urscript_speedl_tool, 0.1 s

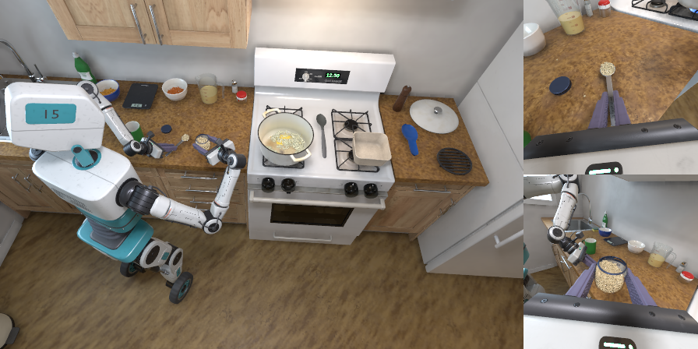R -251 1088 903, -66 34 67, 71 0 71, 65. L -447 1286 1028, 48 66 57, 76 0 -65, 13. Base. Camera 2216, 2 83 56, 100 -2 0

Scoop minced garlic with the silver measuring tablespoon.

speedl(in_tool([0.000, 0.000, 0.000, 0.00, 0.00, 0.00]), a=5) # right
rq_move(145) # right
speedl(in_tool([0.000, 0.000, 0.000, 0.00, 0.00, 0.00]), a=5) # left
rq_move(184) # left
set_base([0.000, 0.000, 0.00])
